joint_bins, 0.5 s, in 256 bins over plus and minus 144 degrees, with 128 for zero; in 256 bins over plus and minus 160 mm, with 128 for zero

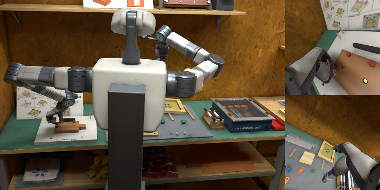R joints 91 33 -67 97 -119 94 -124, 612 -125 406, 0 0 -100, 100 0 0, 96, tips 15 -12 123, 21 106 124, 4 106 125, -13 107 122, -28 104 102. L joints 81 73 -120 113 37 -78 131, 424 458 53, -1 0 -100, -33 -94 0, 0, tips 17 -39 105, 19 -50 107, 7 -44 69, -10 -40 61, -21 -39 55. Torso joints 822. Base. Camera -1139 -86 869, 93 3 -36, 4 -100 4

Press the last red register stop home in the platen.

128 128 128 128 128 128 128 255 128 128 128 128 128 128 128 128 128 128 128 128 128 128 128 127 128 128 127 127 129 129 0 128 128 128 128 128 128 128 128 127 128 127 127 128 127 128 128 128 128 128
